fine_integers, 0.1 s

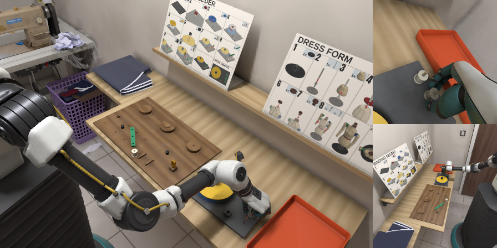R 397 -662 37, 2 1 -100, 32 -95 0, 25, tips 14 26 125, 24 65 126, 7 67 125, -10 42 59, -22 40 54. Base. Camera -245 -697 919, 67 34 -66, 51 -86 8
39697,-66189,3727,-30955,-5106,-366,2482,1444,2621,12467,2410,6519,12555,679,6688,12535,-966,4172,5923,-2151,4045,5388,0,0,0

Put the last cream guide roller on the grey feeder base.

39697,-66192,3739,-30959,-5110,-363,3449,1448,2154,12464,2407,7216,12550,678,7205,12532,-966,4172,6168,-2151,4045,5634,-7,-11,0
